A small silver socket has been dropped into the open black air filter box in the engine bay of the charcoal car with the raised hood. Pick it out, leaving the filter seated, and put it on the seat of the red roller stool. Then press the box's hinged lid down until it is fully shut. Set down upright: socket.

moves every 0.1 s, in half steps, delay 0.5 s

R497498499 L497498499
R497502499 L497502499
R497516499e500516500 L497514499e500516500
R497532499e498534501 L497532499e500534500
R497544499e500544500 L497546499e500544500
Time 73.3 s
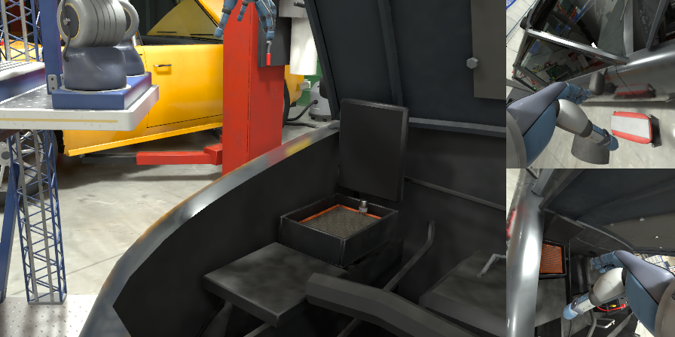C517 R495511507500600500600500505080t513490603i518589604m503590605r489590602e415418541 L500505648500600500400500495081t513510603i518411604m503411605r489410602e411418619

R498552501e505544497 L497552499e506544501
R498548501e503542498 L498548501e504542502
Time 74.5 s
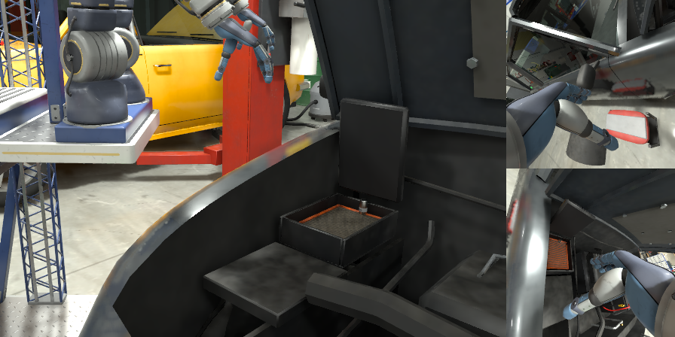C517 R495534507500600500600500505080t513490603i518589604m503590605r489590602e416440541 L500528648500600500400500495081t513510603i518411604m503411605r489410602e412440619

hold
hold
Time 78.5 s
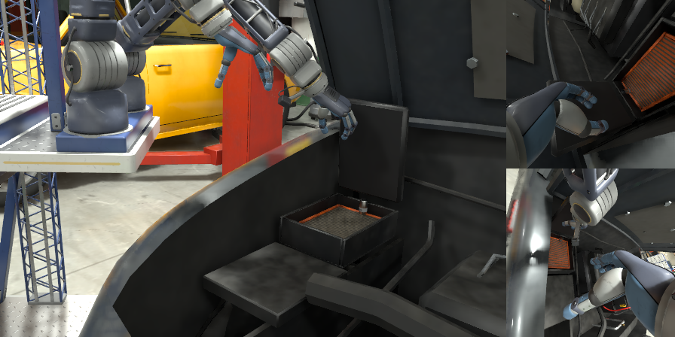C517 R495536507500600500600500505080t513490603i518589604m503590605r489590602e415443541 L551570541514587547408493539035t512484605i520437605m505436605r491466555e463484569

L519540496503502498500
L511528502
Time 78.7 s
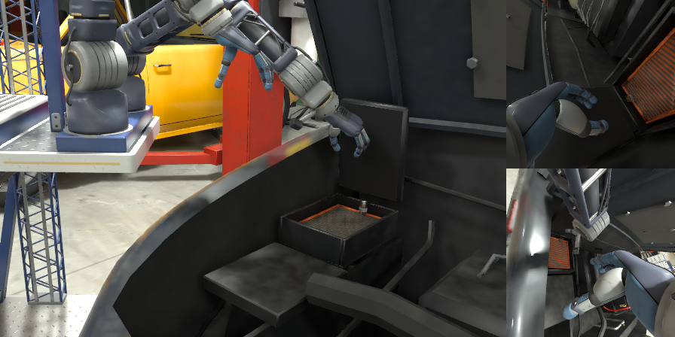C517 R495536507500600500600500505080t513490603i518589604m503590605r489590602e415443541 L559581535517584551408496538035t512484605i520437605m505436605r491466555e469503562

L504520507
L502508506
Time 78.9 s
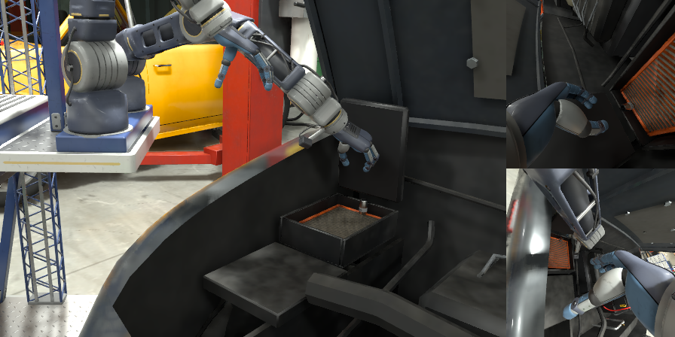C517 R495536507500600500600500505080t513490603i518589604m503590605r489590602e415443541 L564588532518583553408496538035t512484605i520437605m505436605r491466555e472514561

hold
hold
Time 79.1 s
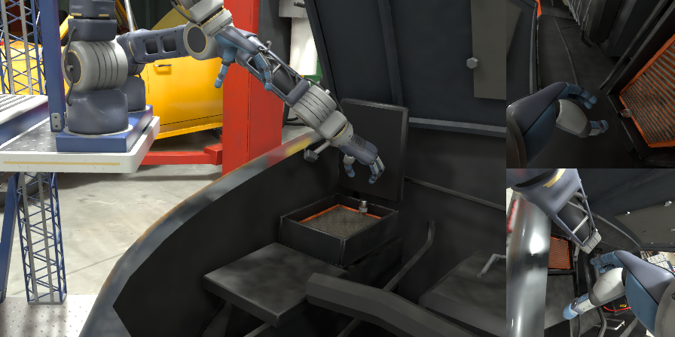C517 R495536507500600500600500505080t513490603i518589604m503590605r489590602e415443541 L567593531519582554408496539035t512484605i520437605m505436605r491466555e474520560

L498496501
hold
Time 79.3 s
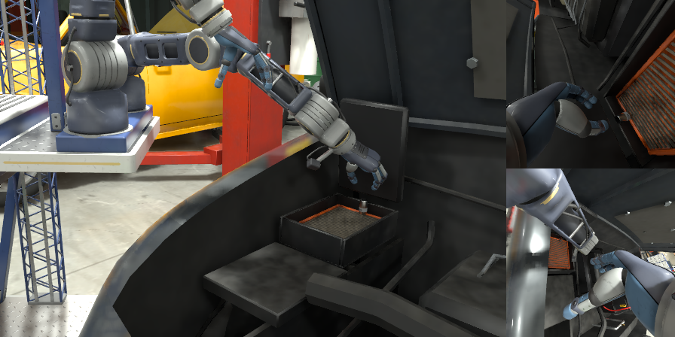C517 R495536507500600500600500505080t513490603i518589604m503590605r489590602e415443541 L568596531519582555408496539035t512484605i520437605m505436605r491466555e474523561

L497496502
L497494502
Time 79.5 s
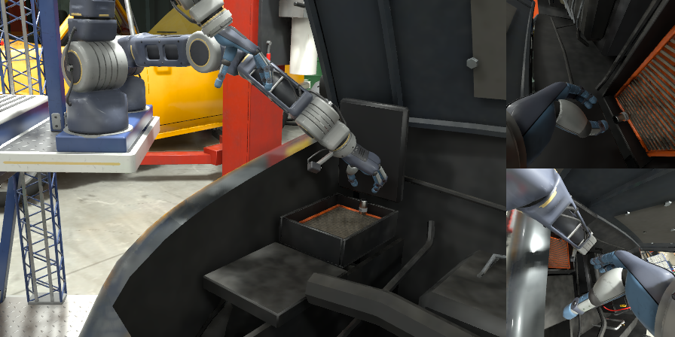C517 R495536507500600500600500505080t513490603i518589604m503590605r489590602e415443541 L568597532519582554408496539035t512484605i520437605m505436605r491466555e474523561

hold
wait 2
L498512508
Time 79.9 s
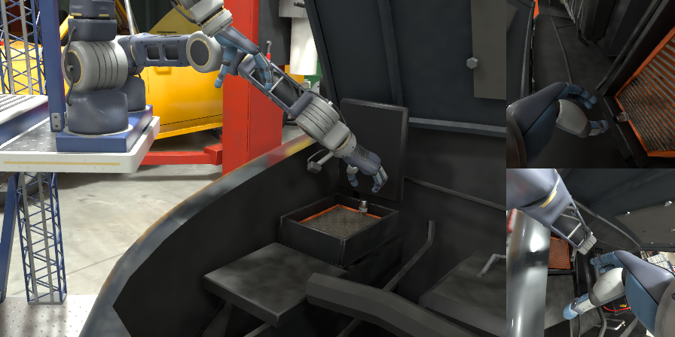C517 R495536507500600500600500505080t513490603i518589604m503590605r489590602e415443541 L568597532519582554408496539035t512484605i520437605m505436605r491466555e474523561

L498526516
L501540523
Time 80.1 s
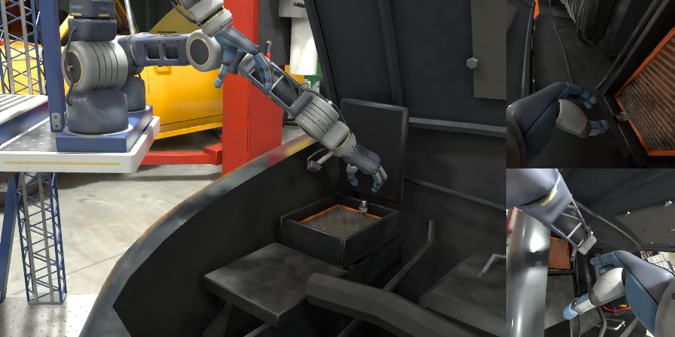C517 R495536507500600500600500505080t513490603i518589604m503590605r489590602e415443541 L568596532520582554408496539035t512484605i520437605m505436605r491466555e474522561

L504544527498502501500
L505544528
L505536525500500500500
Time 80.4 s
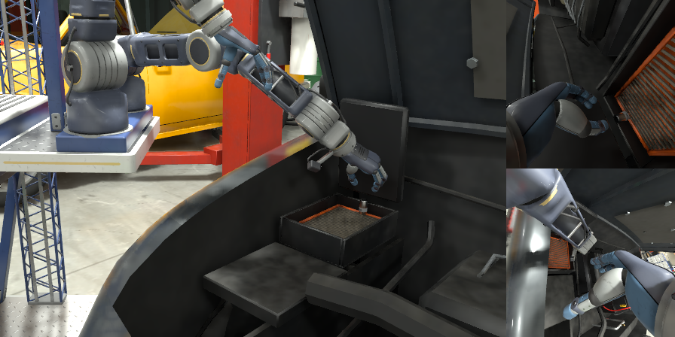C517 R495536507500600500600500505080t513490603i518589604m503590605r489590602e415443541 L568597532520582554408496539035t512484605i520437605m505436605r491466555e474523561

L505530521
L505524518
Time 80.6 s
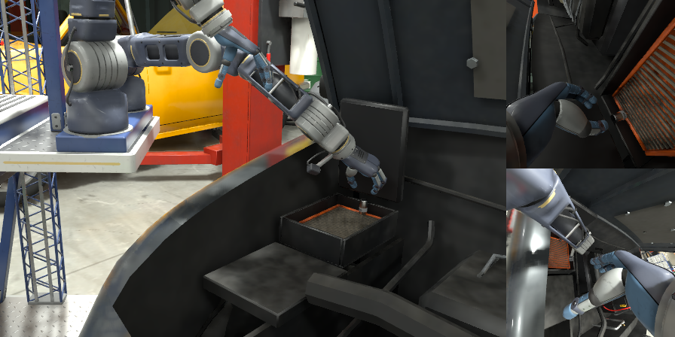C517 R495536507500600500600500505080t513490603i518589604m503590605r489590602e415443541 L568600534519582554408496539035t512484605i520437605m505436605r491466555e475524561

L502514513
L501508509
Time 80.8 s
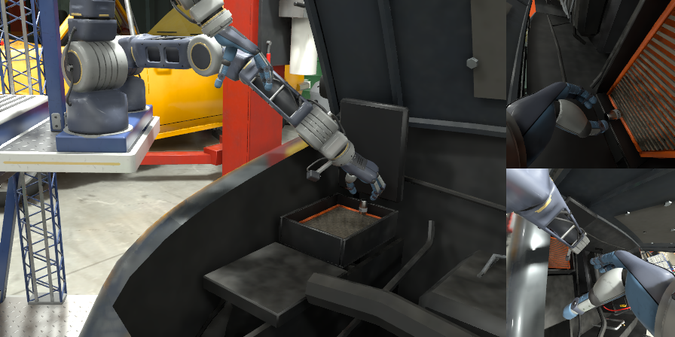C517 R495536507500600500600500505080t513490603i518589604m503590605r489590602e415443541 L568604536519582554408496540035t512484605i520437605m505436605r491466555e475525562

L499504503
hold
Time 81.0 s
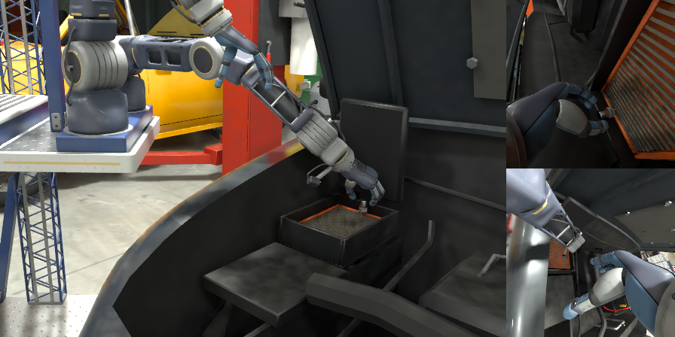C517 R495536507500600500600500505080t513490603i518589604m503590605r489590602e415443541 L569609539519582554408496540035t512484605i520437605m505436605r491466555e476528562

hold
L498496501t500498500m500501500
